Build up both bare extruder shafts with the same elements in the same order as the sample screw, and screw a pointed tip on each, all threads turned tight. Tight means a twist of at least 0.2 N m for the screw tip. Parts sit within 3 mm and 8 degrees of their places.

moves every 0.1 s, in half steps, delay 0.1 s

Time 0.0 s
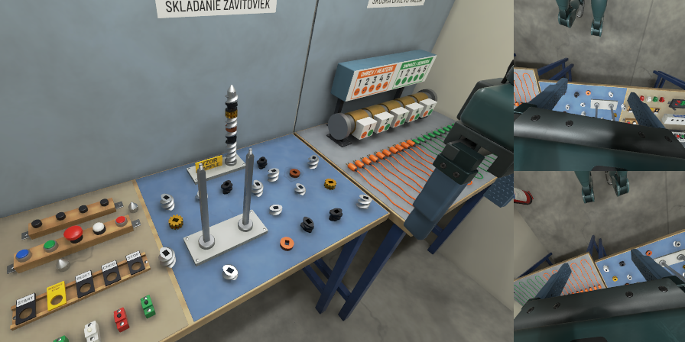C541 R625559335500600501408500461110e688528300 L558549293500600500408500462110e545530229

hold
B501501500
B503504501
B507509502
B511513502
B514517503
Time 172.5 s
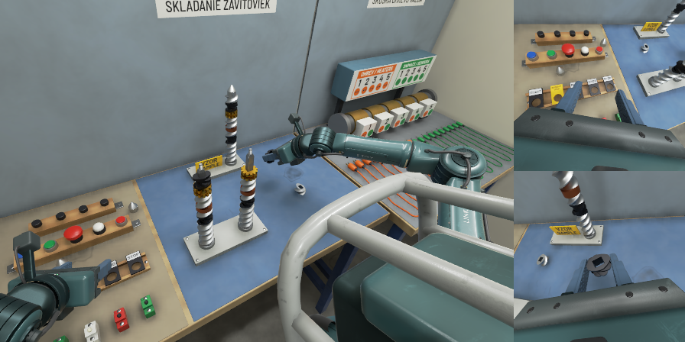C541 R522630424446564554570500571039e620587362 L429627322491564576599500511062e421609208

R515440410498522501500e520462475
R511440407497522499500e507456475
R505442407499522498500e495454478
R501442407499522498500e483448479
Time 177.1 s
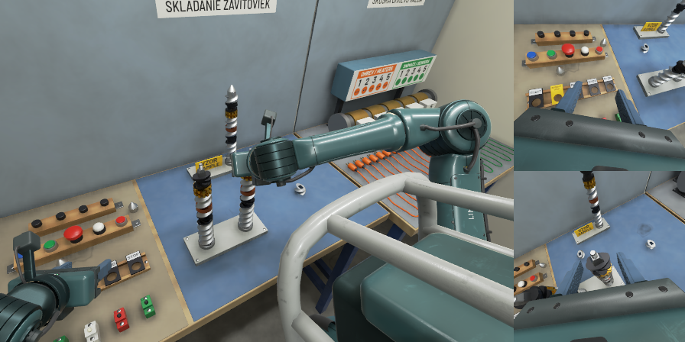C541 R505601374482565574597500523063e588555347 L429627322491564576599500511062e421608208

R558520457
R573544483e558506504
R578560511e566520514
R572568539
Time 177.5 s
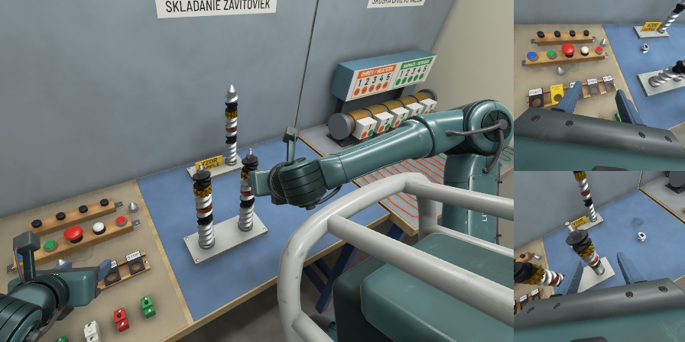C541 R516605366482564574597500523063e597554346 L429627322492564576599500511062e421608208

R566570560499502498500
R556568572499504498500
R549564577500504500500e547550526
R545562583500504500500e547552524
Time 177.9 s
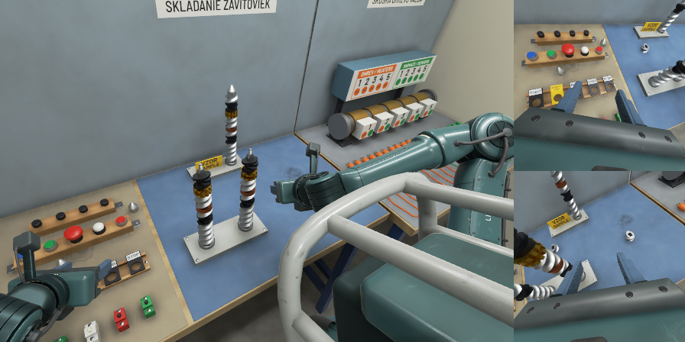C541 R532622379483564575598500522063e613566353 L429627322492564576599500511062e421609208

R546560585500504500500e546570529
R545562583500504500500e548582528
R547564582500504500500e548586521
R546562581503504501500e545584514
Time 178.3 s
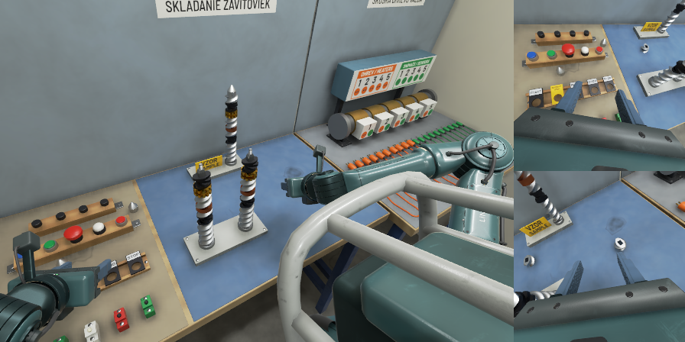C541 R540633395485565575598500519063e621578358 L429627322491564576599500511062e421608207

R547558578503504501500e539568506
R539548564500504500500
R527534545
R514516523
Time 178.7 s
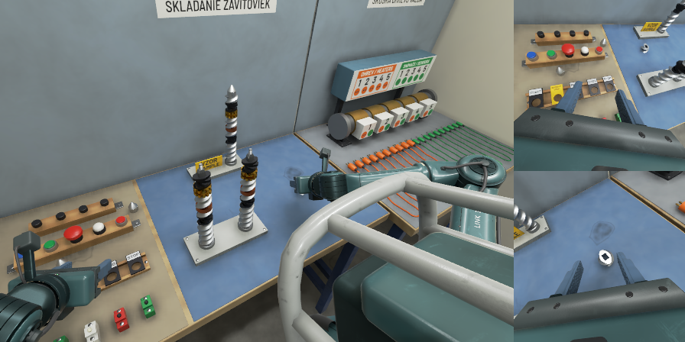C541 R550645412488564576599500516063e629592359 L429626322491564576599500511062e421608208

hold
R500500500
hold
R498502501
R495512509
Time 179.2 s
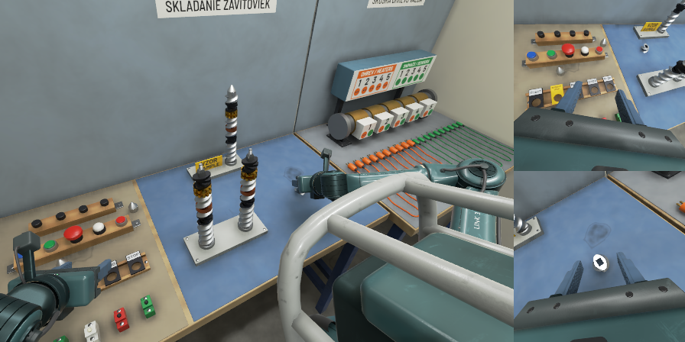C541 R551648415488564576599500516063e630593359 L429627322491564576599500511062e421608208

R492524518
R494536522
R496542517e492532512
R497538510e493530509
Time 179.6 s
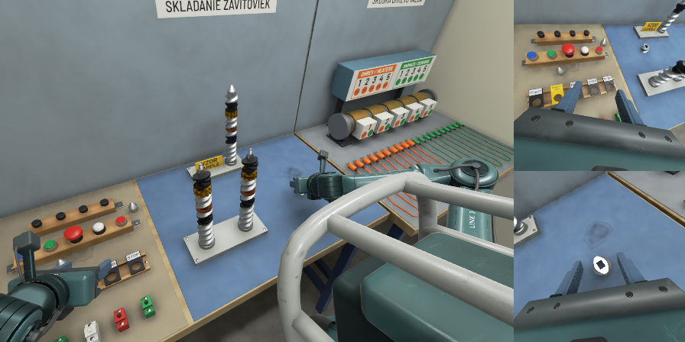C541 R550652418488564576599500516063e628595361 L429627322491564576599500511062e421608208

R500530504
R500514500
R500504500
hold
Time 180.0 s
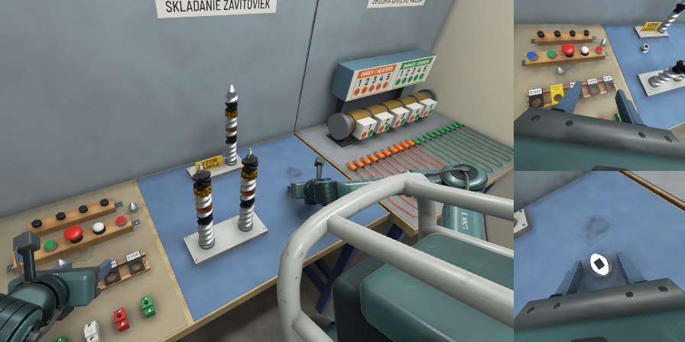C541 R550659419488564576599500516063e627599362 L429627322491564576599500511062e421609208

R500500500500502500460
R500500500500502500460
R500500500500500500460
R500500500500500500460
